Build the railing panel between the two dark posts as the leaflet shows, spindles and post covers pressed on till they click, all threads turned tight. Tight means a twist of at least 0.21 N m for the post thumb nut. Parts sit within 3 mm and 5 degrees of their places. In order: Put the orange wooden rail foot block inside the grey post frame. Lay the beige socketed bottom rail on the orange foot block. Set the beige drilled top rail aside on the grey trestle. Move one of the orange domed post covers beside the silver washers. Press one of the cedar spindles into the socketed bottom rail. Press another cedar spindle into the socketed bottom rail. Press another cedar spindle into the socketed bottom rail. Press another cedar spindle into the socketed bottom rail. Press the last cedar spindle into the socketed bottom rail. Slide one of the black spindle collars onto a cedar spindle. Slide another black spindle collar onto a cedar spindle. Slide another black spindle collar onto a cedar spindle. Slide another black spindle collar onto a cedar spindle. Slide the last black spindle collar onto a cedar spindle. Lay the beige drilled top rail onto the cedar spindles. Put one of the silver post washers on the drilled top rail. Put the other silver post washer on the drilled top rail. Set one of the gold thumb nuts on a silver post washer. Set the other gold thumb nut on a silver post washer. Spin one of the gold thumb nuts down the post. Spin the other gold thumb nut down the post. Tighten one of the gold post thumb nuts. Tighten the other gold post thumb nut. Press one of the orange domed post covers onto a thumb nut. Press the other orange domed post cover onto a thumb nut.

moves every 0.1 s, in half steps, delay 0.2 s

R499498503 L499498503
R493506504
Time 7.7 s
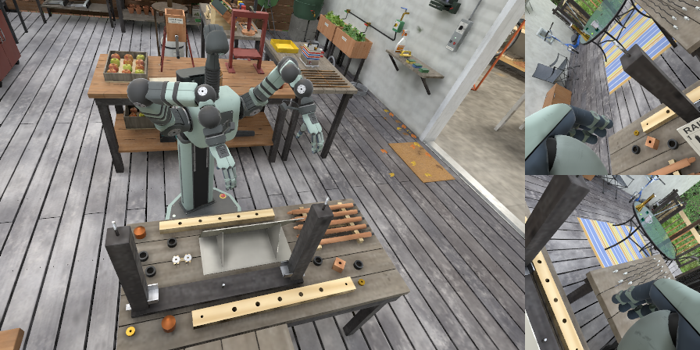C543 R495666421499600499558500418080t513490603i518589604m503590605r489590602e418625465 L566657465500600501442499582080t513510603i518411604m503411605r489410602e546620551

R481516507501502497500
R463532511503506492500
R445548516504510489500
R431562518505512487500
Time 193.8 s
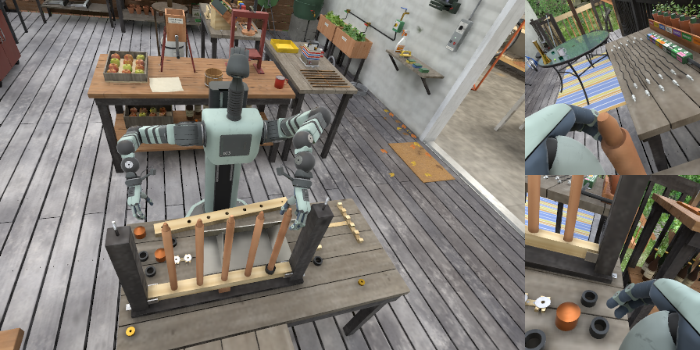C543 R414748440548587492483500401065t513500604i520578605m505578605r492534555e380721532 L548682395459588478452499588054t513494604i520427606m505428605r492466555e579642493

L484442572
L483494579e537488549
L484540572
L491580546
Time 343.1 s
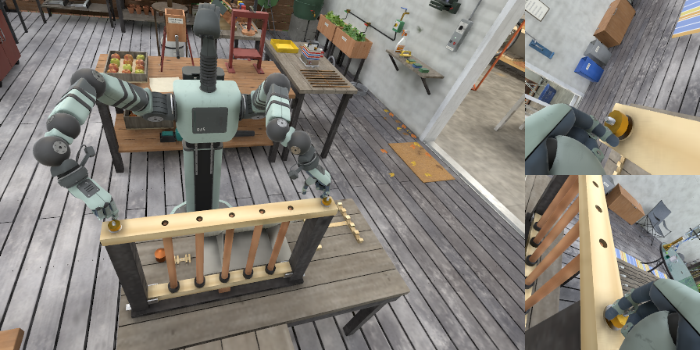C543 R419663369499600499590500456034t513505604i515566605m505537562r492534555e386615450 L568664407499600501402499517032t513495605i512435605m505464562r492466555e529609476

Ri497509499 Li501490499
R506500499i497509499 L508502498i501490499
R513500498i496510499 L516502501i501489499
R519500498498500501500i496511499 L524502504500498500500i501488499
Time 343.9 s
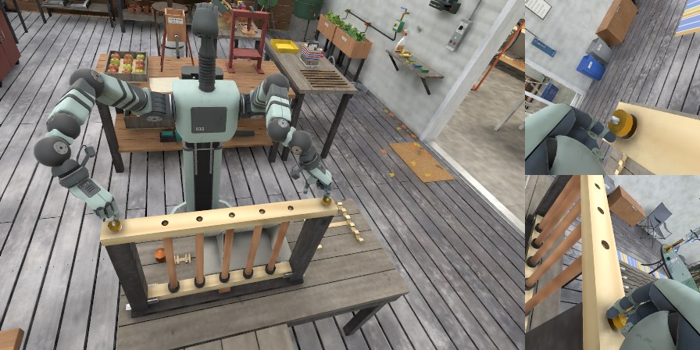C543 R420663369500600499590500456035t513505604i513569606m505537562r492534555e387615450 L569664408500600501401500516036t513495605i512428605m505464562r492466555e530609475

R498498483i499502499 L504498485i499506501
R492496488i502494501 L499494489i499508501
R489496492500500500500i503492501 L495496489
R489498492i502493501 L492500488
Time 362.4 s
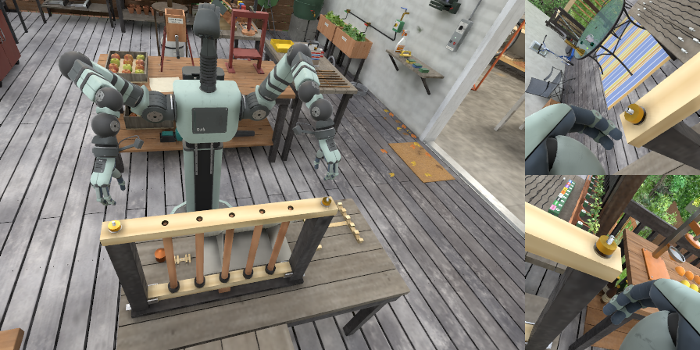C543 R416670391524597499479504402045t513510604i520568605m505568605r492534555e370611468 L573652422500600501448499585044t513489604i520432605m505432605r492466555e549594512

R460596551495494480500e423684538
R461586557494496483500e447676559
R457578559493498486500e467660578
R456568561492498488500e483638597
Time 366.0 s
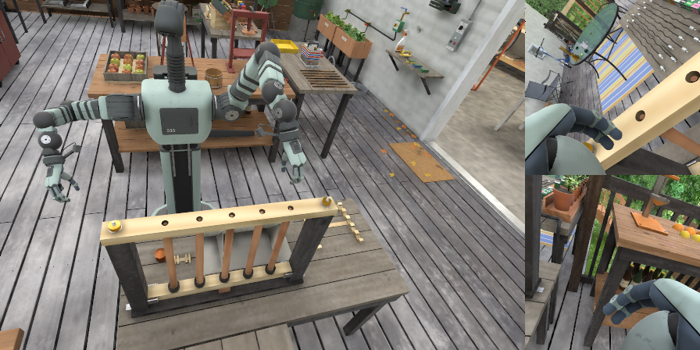C543 R356714425548587491483500401045t513510604i520568605m505568605r492534555e322687517 L544653414501600502448499585044t513489604i520432605m505432605r492466555e519594504

L427564506505522506500t500511500i500490500m500490500
L417574512502526508500
L412578516500528509500
L412582521497532508500
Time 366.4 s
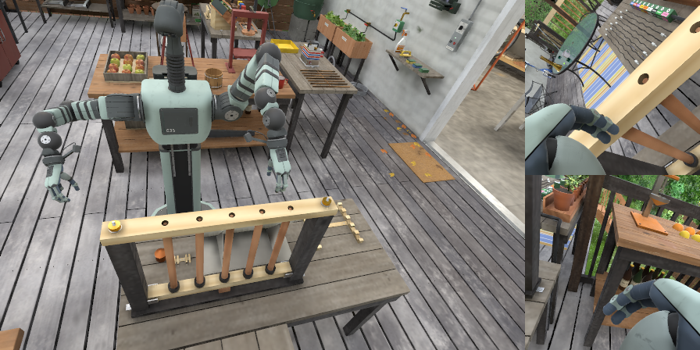C543 R355714425548587491483500401045t513510604i520568605m505568605r492534555e322687517 L531663415498600505460494591065t513499605i520422606m505422605r492466555e521595504

L413584522495532507500
L415584521492532506500
L415586521490532507500
L418588520489530505500
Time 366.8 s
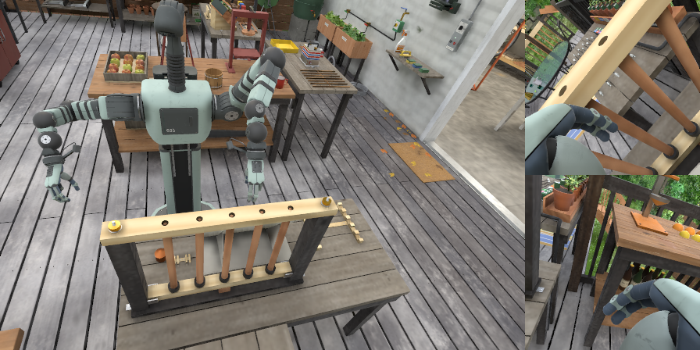C543 R355714425548587491483500401045t513510604i520568605m505568605r492534555e322687517 L512681418494600504481495598069t513502604i520420605m505420605r492466555e525597502

L420592519489530505500
L421594516489530505500
L424594513490528507500e514560420
L424596508490526507500e508570412
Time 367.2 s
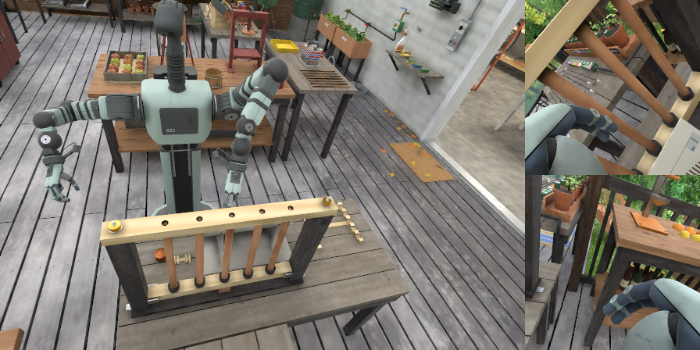C543 R355714425548587491483500401045t513510604i520568605m505568605r492534555e322687516 L495700422490599498504502600070t513502604i520420605m505420605r492466555e528603493

L425596505491524504500e496580409
L421594503490522503500e482586409
L420590496489520501500e471590412
L417590494491518500500e457592416
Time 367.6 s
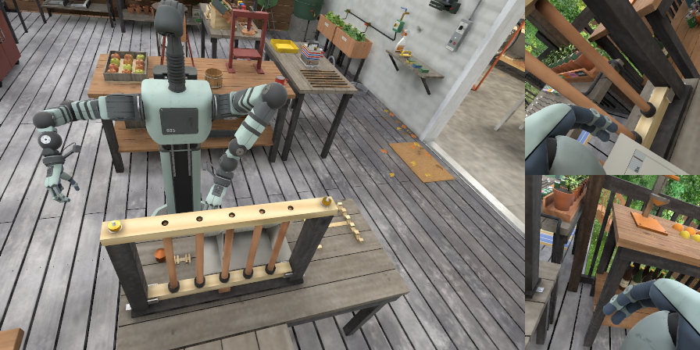C543 R356714425548587491483500401045t513510604i520568605m505568605r492534555e322687517 L478720423486599494522509597070t513502604i520420605m505420605r492466555e529617475

L416588492492516497500
L412584489492514497500
L408582485493510495500
L409580482496508491500
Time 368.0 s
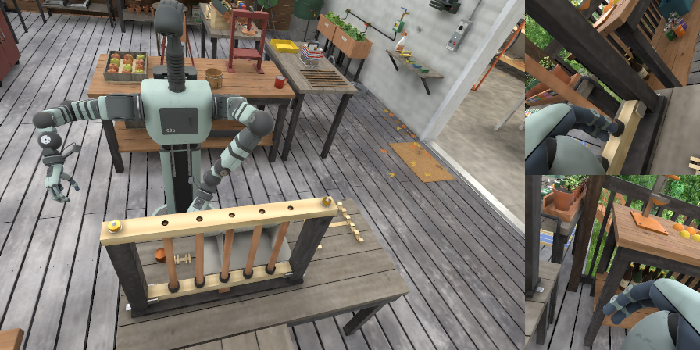C543 R355714425548587491483500401045t513510604i520568605m505568605r492534555e322687517 L460739421486598490534515593070t513502604i520420605m505420605r492466555e520635457

L410578479499508489500
L416582479507506488500
L426586480514504487500e420582490
L446586486516502488500e442582499
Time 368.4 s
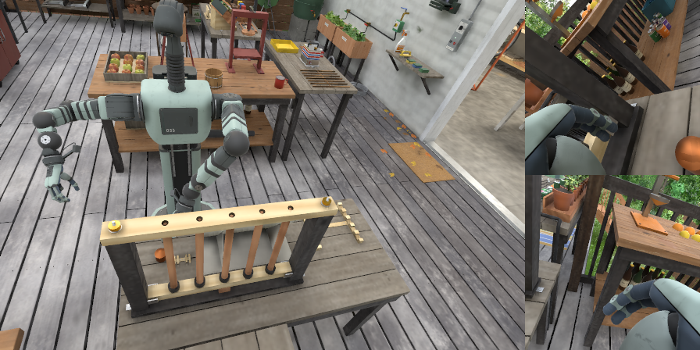C543 R355714425548587491483500401045t513510604i520568605m505568605r492534555e322687517 L443754417490599489540514590070t513502604i520420605m505420605r492466555e501652448

L469578491515500490500e463584507
L487560495e482564509
L497538499504500498500e490540507
L500516500
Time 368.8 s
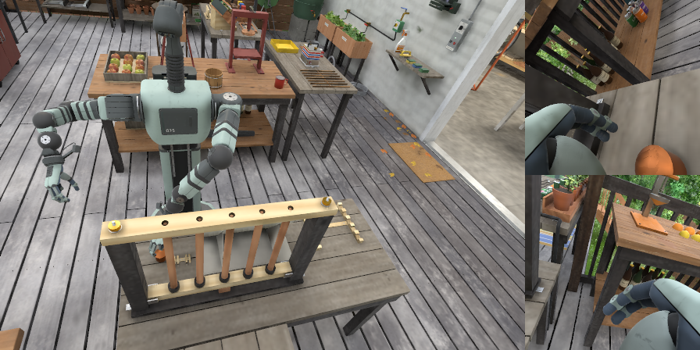C543 R355714425548587491483500401045t513510604i520568605m505568605r492534555e322687517 L431774414499600501543500590070t513502604i520420605m505420605r492466555e488669447

L501504502
hold
hold
hold
hold
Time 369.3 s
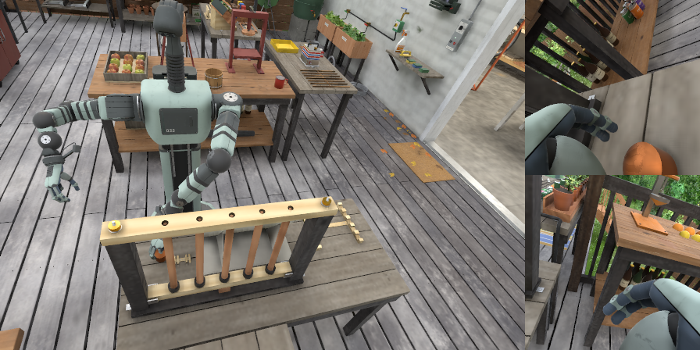C543 R355714425548587491483500401045t513510604i520568605m505568605r492534555e322687517 L430777414500600501543499590070t513502604i520420605m505420605r492466555e486675448

L503498501
hold
L503498501
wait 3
L501508502t500496500i500503500m500504500
L501518502t500493500i500506500m500507500
L501532502t500490500i500509500m500510500e497536508
L499540503t500489500i500511500m500511500e502548513
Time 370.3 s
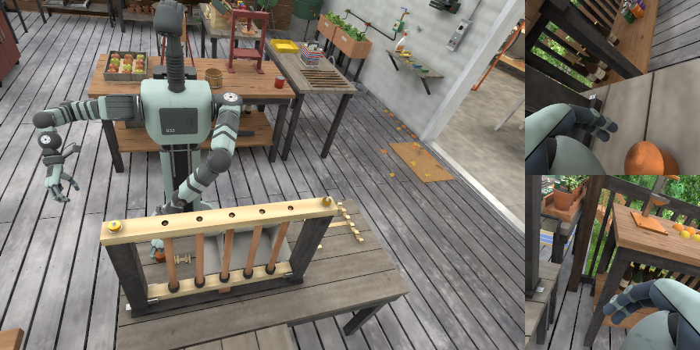C543 R355714425548587491483500401045t513510604i520568605m505568605r492534555e322687517 L431778414500600501543499590068t513502604i520420605m505420605r492466555e486675448

L501536502t500496500i500503500m500504500e500542513
L501524502t500495500i500502500m500502500e495526509
L501512502t500489499i500504499m500505499r500500498
Lt501482497i499508499m500508498
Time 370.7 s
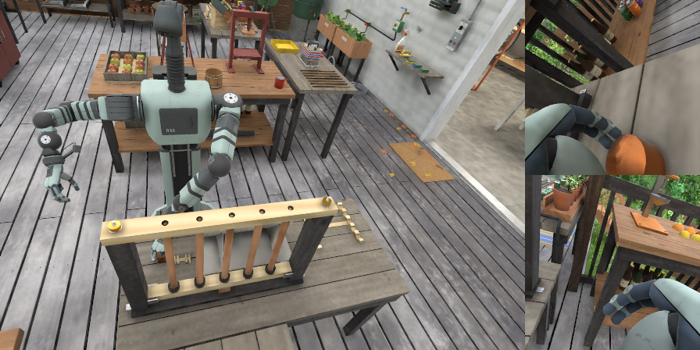C543 R355714425548587491483500401045t513510604i520568605m505568605r492534555e322687517 L430785414499600501543499590048t513492605i520431606m505431605r492466555e486683450

L501498502499500498500t501484498m500508499r500500497
Lt501483497i499509499m500510498
Lr500500498
Lr500500498
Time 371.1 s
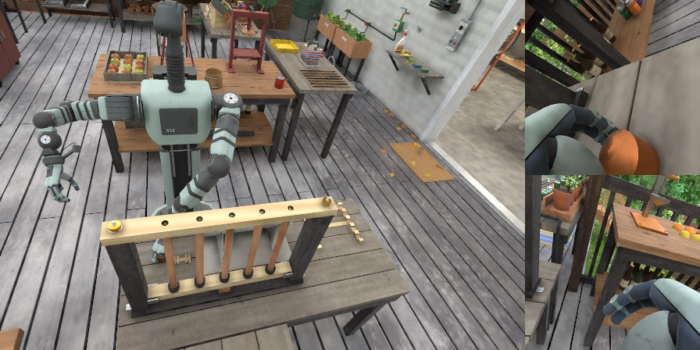C543 R355714425548587491483500401045t513510604i520568605m505568605r492534555e322687517 L431787414500600501543499590043t513488604i520431605m505432605r492466553e486684451

Lr500500498
hold
Lr500500498
L502488504
L504472503
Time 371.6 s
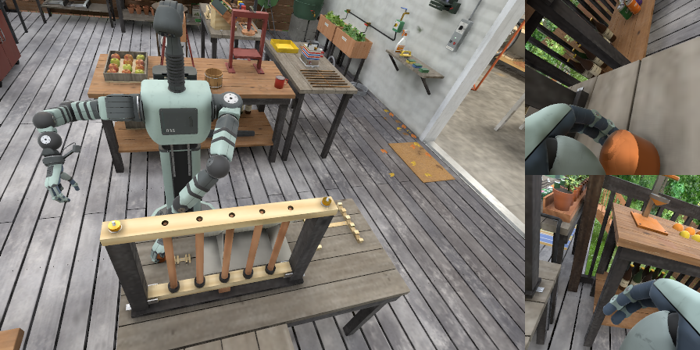C543 R355714425548587491483500401045t513510604i520568605m505568605r492534555e322687517 L431787414500600501543499590043t513488604i520432605m505433605r492466550e486684451

L510444502r500499498
L517422503501500502500
L531404505502500504500
L546396509504498503500e565416493
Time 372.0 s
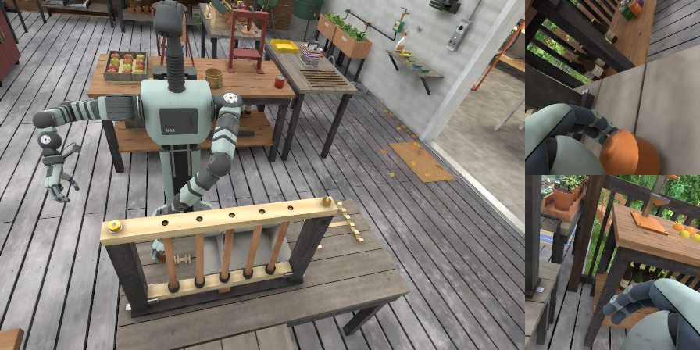C543 R355714425548587491483500401045t513510604i520568605m505568605r492534555e322687517 L431781414500600501543499590043t513488604i520432605m505433605r492466549e488679449

L560392513504496503500r500499499
L568392516504496503500
L574396515504494500500
L577400516504492500500
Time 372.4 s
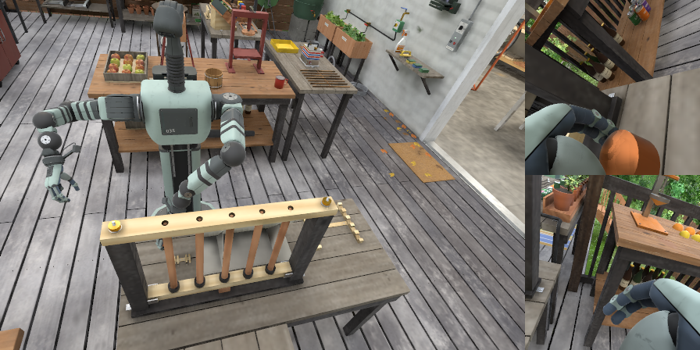C543 R355714425548587491483500401045t513510604i520568605m505568605r492534555e322687517 L440760415498600503542498591043t513488604i520432605m505433605r492465547e501661447

L582404518504490500500
L586404516504490498500
L589406514504490498500e574428562
L592410511504488498500
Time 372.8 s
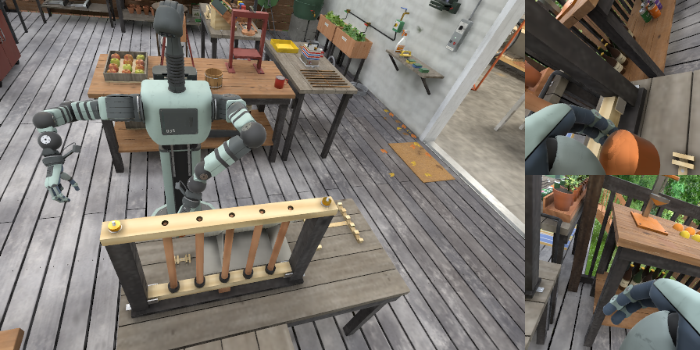C543 R355714425548587491483500401045t513510604i520568605m505568605r492534555e322687517 L454742418498600505538496593043t513488604i520432605m505433605r492464546e516642454

L595414507502488499500
L596418505501488497500
L598418501503486496500
L599420498503486496500
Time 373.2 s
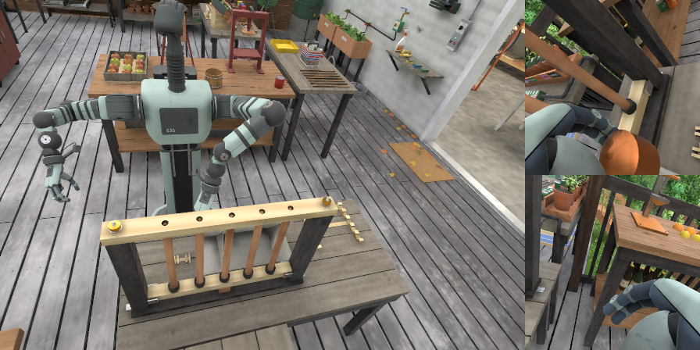C543 R356714425548587491483500401045t513510604i520568605m505568605r492534555e322687517 L473723420498600507530494595043t513488604i520432605m505433605r492464546e532628469

L600420496501486497500
L602422495501486497500e538488573
L603422497501484497500
L601422497501484497500
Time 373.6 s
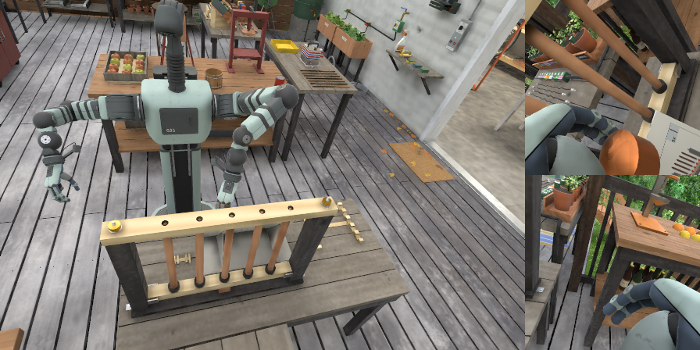C543 R355714425548587491483500401045t513510604i520568605m505568605r492534555e322687517 L496704420499600508519493598043t513488604i520432605m505433605r492464546e542620486

L602420499501484497500
L601422502500486500500
L600422505500486500500
L599420507499484498500
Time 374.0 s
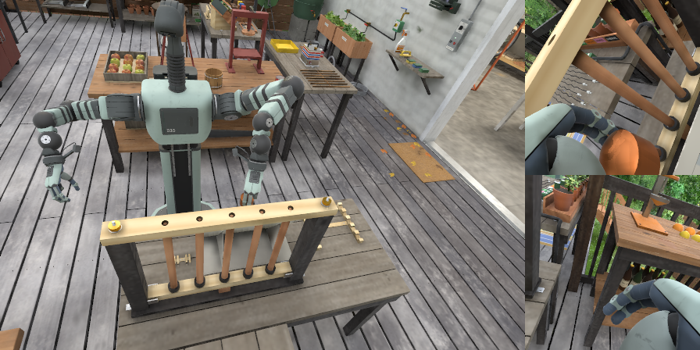C543 R356714425548587491483500401045t513510604i520568605m505568605r492534555e322687517 L517687418500600508508492599043t513488604i520432605m505433605r492464546e547618499

L600418509499482498500
L598420510499484498500
L599424507497484499500
L602424504495482498500
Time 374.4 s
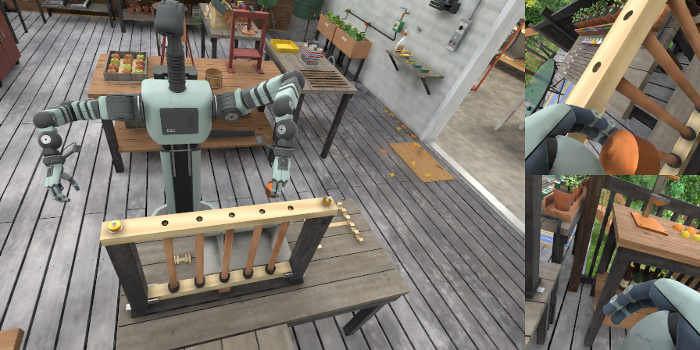C543 R356714425548587491483500401045t513510604i520568605m505568605r492534555e322687517 L538671419499600508496492600043t513488604i520432605m505433605r492464546e548616507

L603432497495482498500t499483497
L599440485495482498500
L588460466495486498500
L571478450494488496500
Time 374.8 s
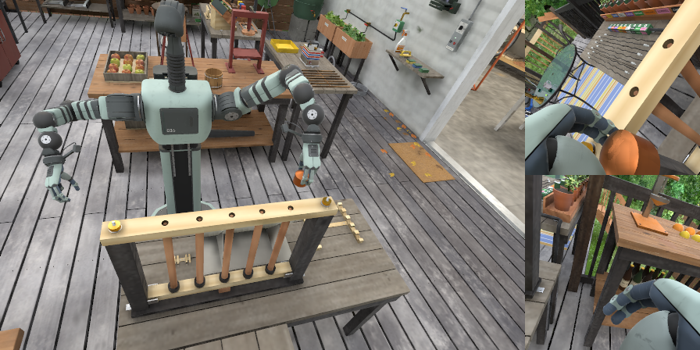C543 R356714425548587491483500401045t513510604i520568605m505568605r492534555e322687517 L557657420499600505486495599043t513488604i520432605m505433605r492464546e544612507

L551498440
L534508437
L519512453497498499500
L510508471t502483497
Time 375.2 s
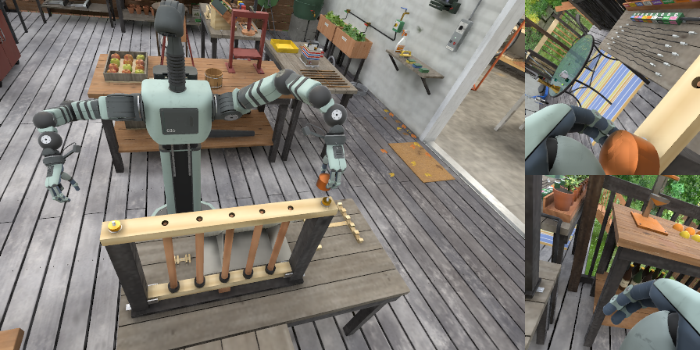C543 R356714425548587491483500401045t513510604i520568605m505568605r492534555e322687517 L575650409499600501476498597043t512488604i520432605m505433605r492464546e539612492

L505502488
hold
hold
hold
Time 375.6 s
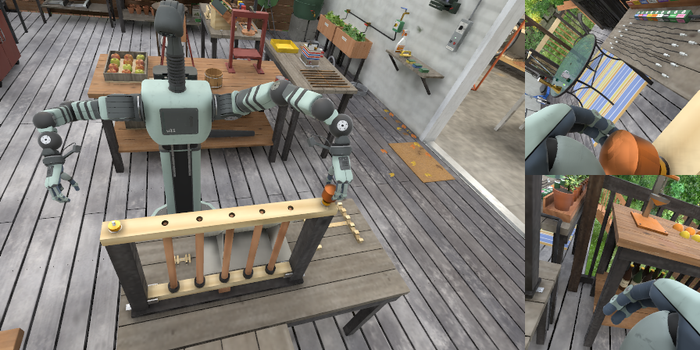C543 R356714425548587491483500401045t513510604i520568605m505568605r492534555e322687517 L578653401499600501475499597043t512488604i520432605m505433605r492464546e536616482

hold
hold
L498500505
hold
hold
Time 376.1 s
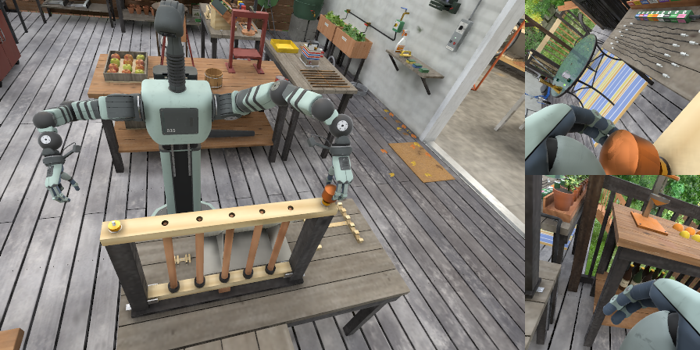C543 R356714425548587491483500401045t513510604i520568605m505568605r492534555e322687517 L578653401500600500475500597043t513488604i520432605m505433605r492464546e536617482

L499498503
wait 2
L499502503
L500506504
L501510506
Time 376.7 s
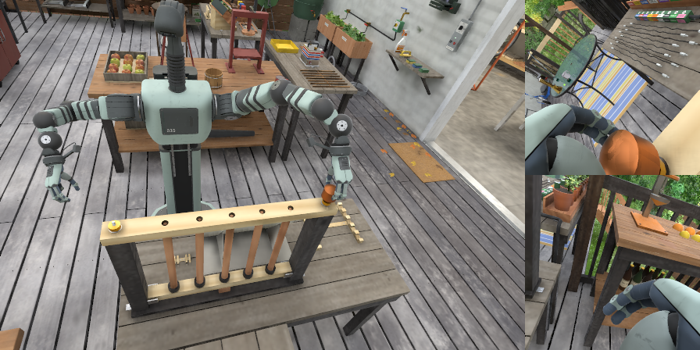C543 R356714425548587491483500401045t513510604i520568605m505568605r492534555e322687517 L577653401500600500475500597043t513488604i520432605m505433605r492464546e536616483

L501510506
L500510504
L499510503
L499510503
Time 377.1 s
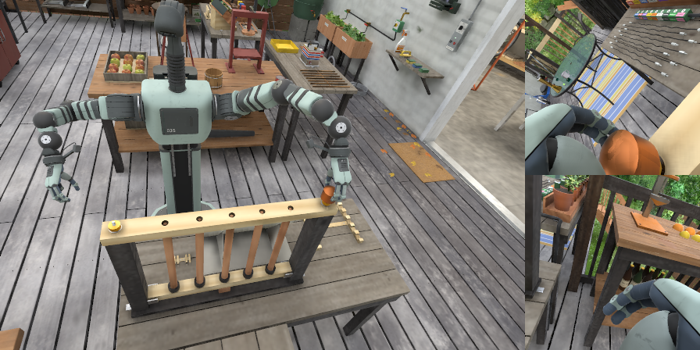C543 R356714425548587491483500401045t513510604i520568605m505568605r492534555e322687517 L577655402500600500475500597043t513488604i520432605m505433605r492464546e538617484

L499510503
L499510503e505510493
L499510503e505510493
L501512502e504506500
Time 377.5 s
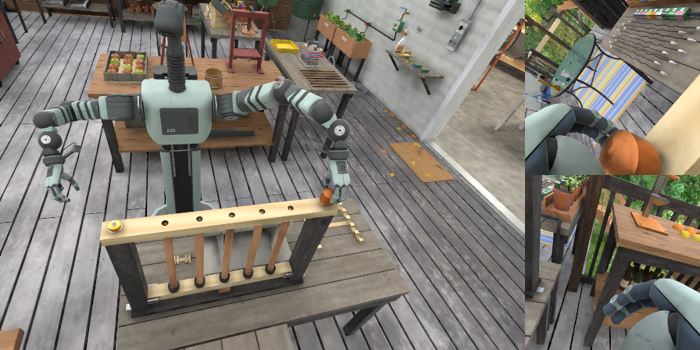C543 R356714425548587491483500401045t513510604i520568605m505568605r492534555e322687517 L577658402500600500475500597043t513488604i520432605m505433605r492464546e539617485

L499512503e505504502
L500510504
L500510504
L499510503
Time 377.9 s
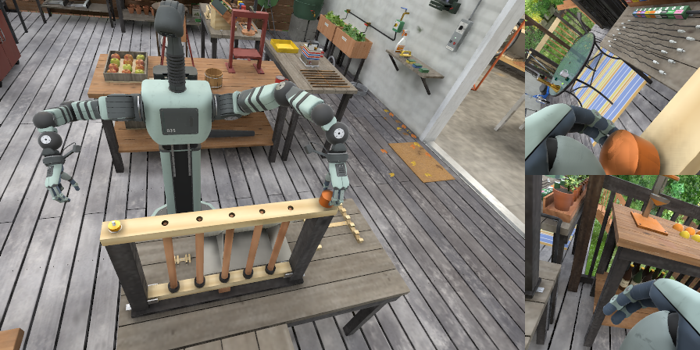C543 R356714425548587491483500401045t513510604i520568605m505568605r492534555e322687517 L577660402500600500475500597043t513488604i520432605m505433605r492464546e540619486

L499510503
hold
L499498503
hold
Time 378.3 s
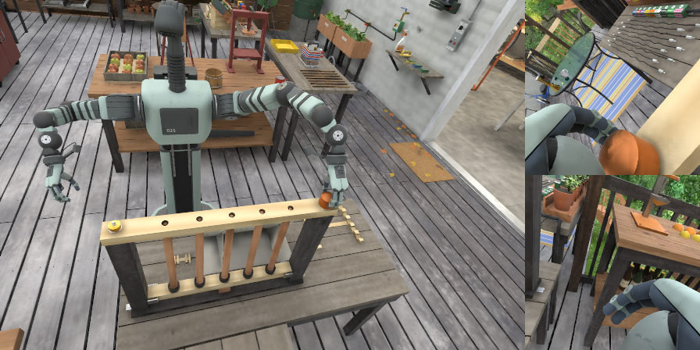C543 R356714425548587491483500401045t513510604i520568605m505568605r492534555e322687517 L577662402500600500475500597043t513488604i520432605m505433605r492464546e541619487

hold
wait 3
L499504503
L499510503t502472493i499514498m500515496r500500501
L499516503t504459485i498522496m500521493
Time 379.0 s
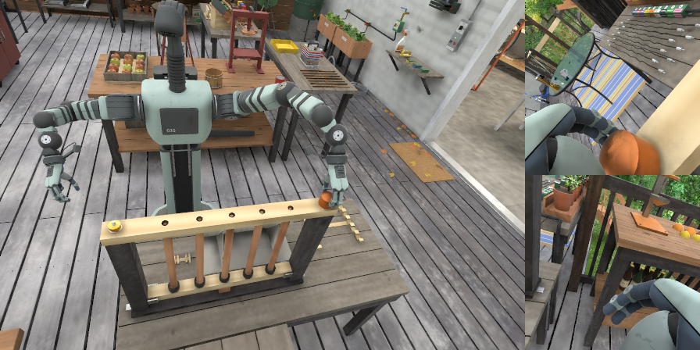C543 R356714425548587491483500401045t513510604i520568605m505568605r492534555e322687517 L577662402500600500475500597043t513488604i520432605m505433605r492464546e541619486

L499520503t504459484m500522493
L501524502t505458484i498523495m500523493
L500524500
L500524500t506458483
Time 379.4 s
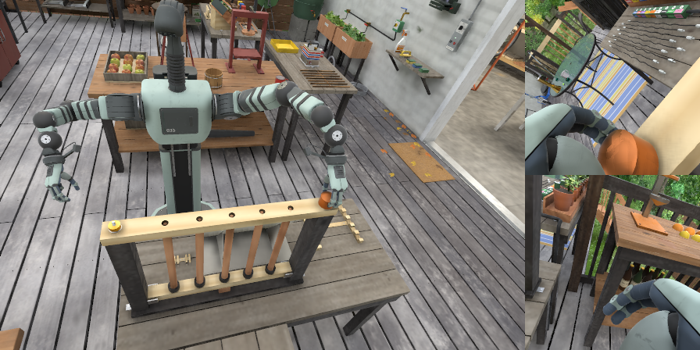C543 R355714425548587491483500401045t513510604i520568605m505568605r492534555e322687517 L577662402500600499475501597041t511487604i520432605m505433604r492464547e542620487

hold
hold
R511508495504498505500t500497500i500504500m500503500 Lt502477495i499512499m500512498
R523518489512496510500t500493500i500507500m500507500 L500520500t500501500i500501500m500501500
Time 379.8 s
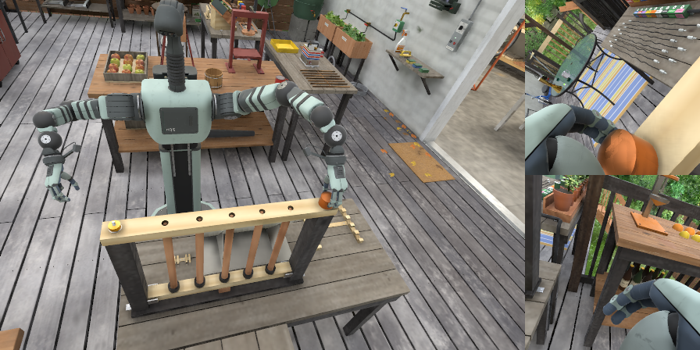C543 R355714425548587491483499401045t513510604i520568605m505568605r492534555e322687516 L577663402500600499475501597041t511486604i520432605m505433604r492464547e542620487

R540538483518492518500t500490500i500510500m500510500 L500516500i500499500m500499500
R557556479522490523500t500490500i500510500m500510500 L500512500
R571572481521488525500 L501496502t501500500i500499500
R575580490515488526500i500503500 L500482504m500499500
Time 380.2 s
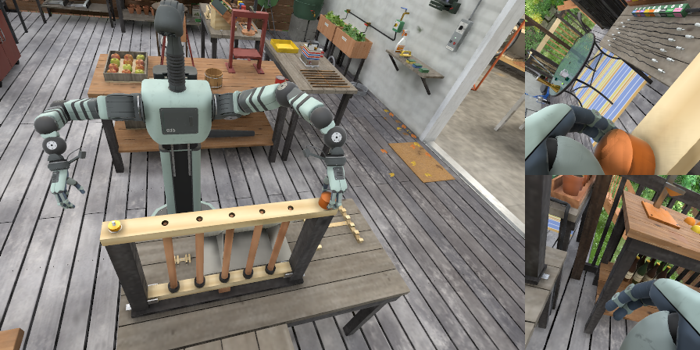C543 R361720423540591501487507401060t512503604i520576605m505576605r492534555e318683509 L577664402500600500475500597045t510489604i520431605m505431605r492464547e542620487

R574586502507490523500 L499468507t501503500i500495500m500496500
R571588510501492520500 L495456513497500499500t502509500i500492500m500492500r500501504
R567588523494494516500 L491450531t502510500i500492500m500491501r500502505
R564584536492496515500e555448349 L486450554t501506500i500496500r500502506
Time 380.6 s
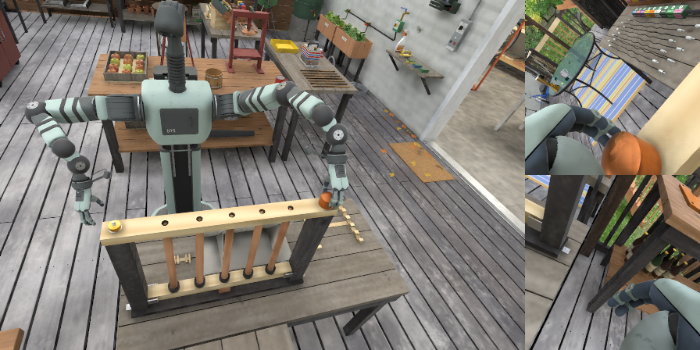C543 R376738421523596513492515401070t512498604i520581605m505580605r492534555e314671484 L577660402500600500475500597049t511491604i520428605m505429605r492464547e541619487

R567576550489496514500e580482345 L480464583496498502500t500501500m501498500r500501504
R571570559488496512500 L475484599495496507500i500502500m501501500r500500503
R561562557488500512500 L475512595491496513500m500502500
R550560552491502513500 L477534580491494518500t500499500m500502500e554558594
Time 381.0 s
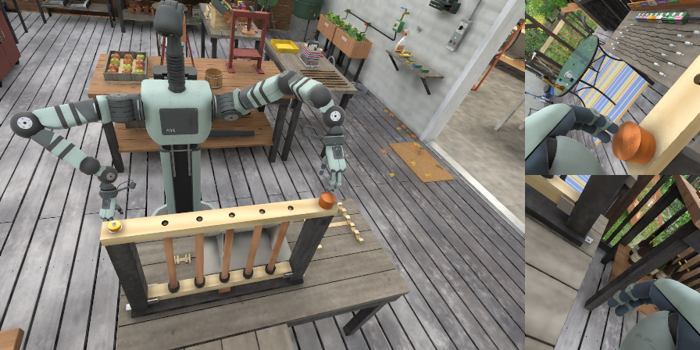C543 R390755429512599508495508400070t512498604i520581605m505581605r492534555e324661453 L574651414499600498474502597063t512498604i520423605m505422605r492466554e543613499

R539562539491502513500e628572420 L474562566490492520500r500500501e561594579
R530568525493502512500e593582463 L474586557487492524500e560628569
R517560516495502509500e551572495 L472600556487490524500e552650561
R507542510497502504500e525542501 L469604560487488524500e531656558
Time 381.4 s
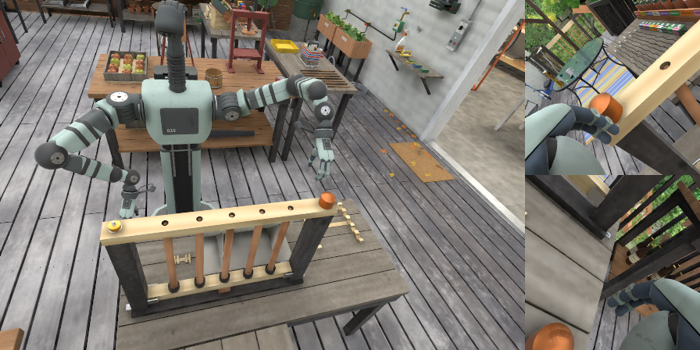C543 R400769438502600501494501400070t512498604i520581605m505581605r492534555e350674431 L569661430487599490469506595060t512497604i520424605m505424605r492466555e555625520

R502524504e512522501 L469602564486488522500
Re501508502 L469600569486486522500e488634577
R498502501 L466594572489486519500e470622584
L469590577493484517500e454602589
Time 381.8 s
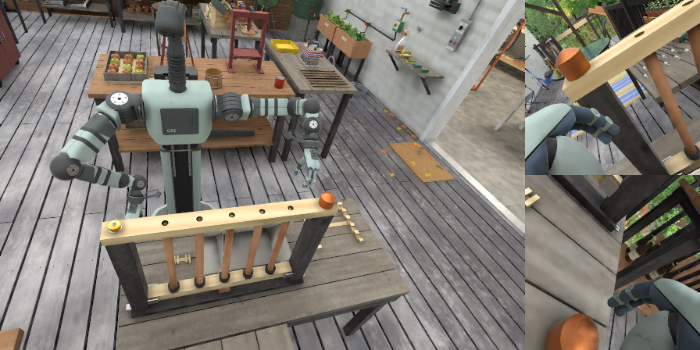C543 R402777440500600500492500400070t512498604i520581605m505581605r492534555e358685430 L563679440474594480461509592060t512497604i520424605m505424605r492466556e562657534

R498500501 L466586581494484516500e442584591
R500498500 L464580586499482516500e431566591
R501498502499500498500 L466570590503482512500e428542589
L468560589505484511500e424530581
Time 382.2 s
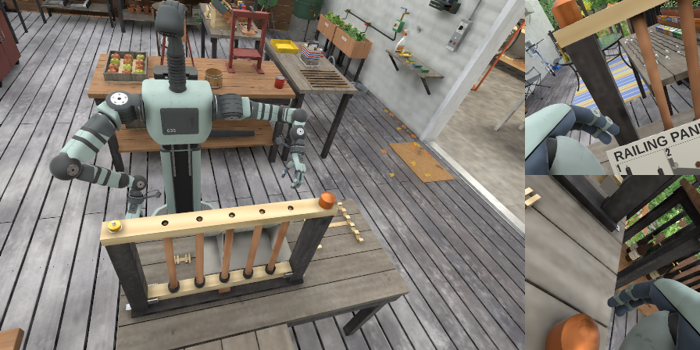C543 R402777440500600500492500400070t512498604i520581605m505581605r492534555e357685430 L556701458464588469448509585060t512497604i520424605m505424605r492466556e553680553

R500500500 L472548576506486508500e434508570
L480530554505490506500e451496550
L487516533504494505500
R500500500
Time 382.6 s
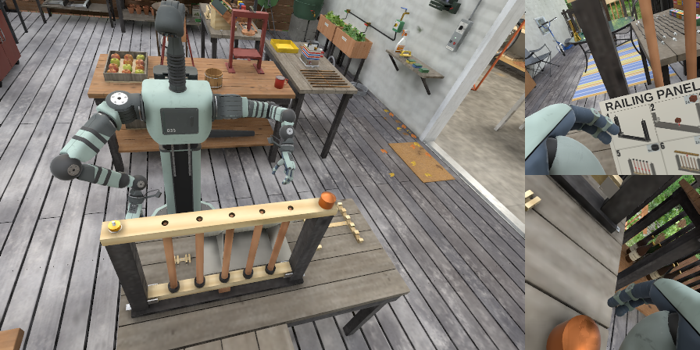C543 R402777440500600499492499400070t512498604i520581605m505581605r492534555e358685430 L550712473462587468439503579060t512497604i520424605m505424605r492466556e538687570

hold
L498498501
hold
hold
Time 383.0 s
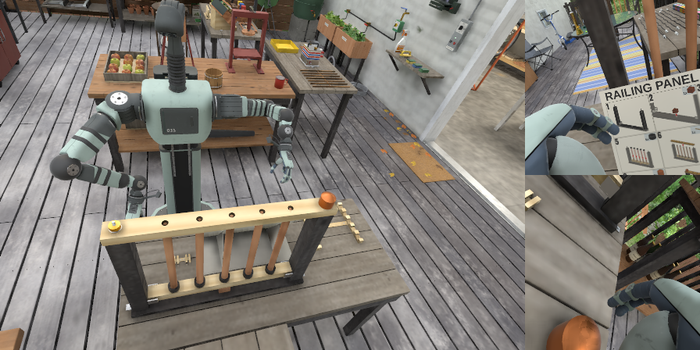C543 R403777440500600500492500400070t512498604i520581605m505581605r492534555e357685430 L549714477461587468437500577060t512497604i520424605m505424605r492466556e534686574

hold
R498500501
L498498501
hold
L496498502
hold
R498500501t500503500i500499500m500498500
R498508501t500506500i500495500m500495500
